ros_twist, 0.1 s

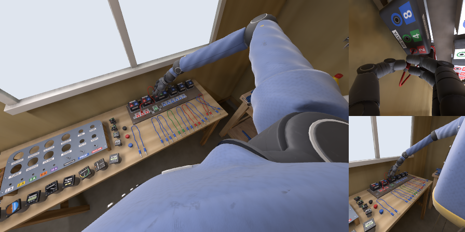R 883 -175 112, 44 43 -79, -87 42 -25, 1, tips 0 -13 158, 15 8 160, -15 14 160. Base. Head -24 57. Camera 123 -35 856, 50 -22 -84, -40 -92 0

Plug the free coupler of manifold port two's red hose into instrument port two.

twist: {linear: {x: -0.014, y: -0.019, z: -0.005}, angular: {x: 0.00, y: 0.00, z: 0.00}}
gripper: {position: 0.000}
thumb: {thumb_x: 0.000, thumb_y: 0.000, thumb_z: 0.000}
index: {index_x: 0.000, index_y: -0.018, index_z: -0.020}
middle: {middle_x: 0.000, middle_y: 0.000, middle_z: 0.000}
cmd_vel: {linear: {x: 0.000, y: 0.000}, angular: {z: 0.00}}
head: {pan: 0.00, tilt: 0.00}
